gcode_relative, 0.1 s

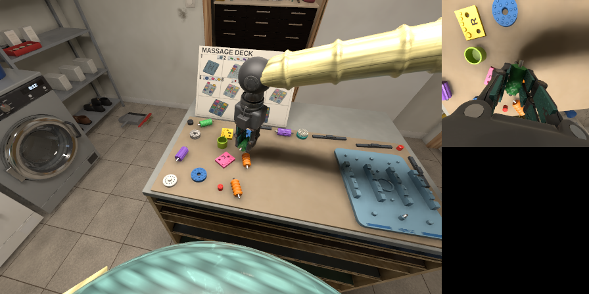R 566 97 98, 1 1 -100, -30 -95 -1, 28. Camera 126 27 537, 65 23 -73, 34 -94 0

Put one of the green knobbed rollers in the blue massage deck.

G91 G1 X-1.1 Y-27.9 Z0.2 A-0.1 B-0.2 C-4.8 S19.3
